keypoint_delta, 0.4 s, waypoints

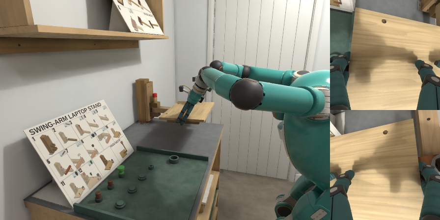R 154 319 1180, -52 86 0, 35 21 91, 125, tips 0 -72 145, 12 71 147, -12 71 146. L 86 323 998, -38 85 36, 36 -22 91, 125, tips 0 71 146, 12 -71 146, -12 -71 146. Base. Camera 510, -1 29 96, 100 3 0

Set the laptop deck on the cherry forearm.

R491500495505499508490497481t500500500i500487503m500474506 L495500510497501490505497520t500499500i500518504m500519504 B500500500
